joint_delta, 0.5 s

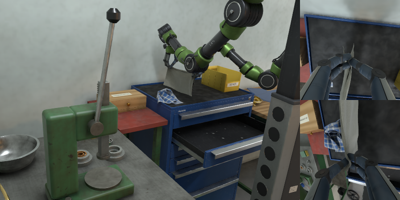R joints -35 19 104 52 -85 128, 452 197 1112, 0 38 -93, 17 -91 -37, 0, tips 0 -10 145, 12 1 147, -12 1 146. L joints 9 39 80 42 -107 108, 690 244 1112, 7 2 -100, 19 -98 0, 0, tips 0 6 141, 12 -5 144, -12 -5 144. Torso joints 735. Base. Camera -917 1034 1489, 87 -36 -33, -36 -93 6

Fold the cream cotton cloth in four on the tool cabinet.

R519478496522509471500t500521489i500483491m500485492 L473501475458512494500t500488494i500511495m500510496 B500500500
